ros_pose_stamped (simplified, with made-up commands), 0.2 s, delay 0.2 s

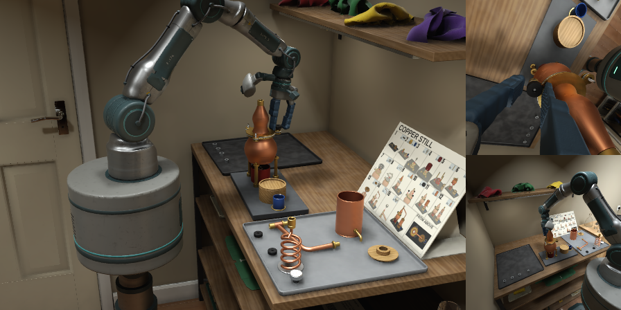R 548 172 228, -17 -2 -98, -98 -13 18, 34. Base. Camera -52 -1566 825, 23 90 -36, 97 -26 -2
pose: {position: {x: 0.5478, y: 0.1724, z: 0.2276}, orientation: {x: 0.748, y: -0.658, z: -0.060, w: 0.065}}
gripper: {position: 0.0345}
base: {forward: 0.0000, left: 0.0000, turn_left: 0.000}

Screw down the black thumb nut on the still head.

pose: {position: {x: 0.5555, y: 0.1617, z: 0.2278}, orientation: {x: 0.959, y: -0.270, z: -0.021, w: 0.084}}
base: {forward: 0.0000, left: -0.0001, turn_left: 0.000}
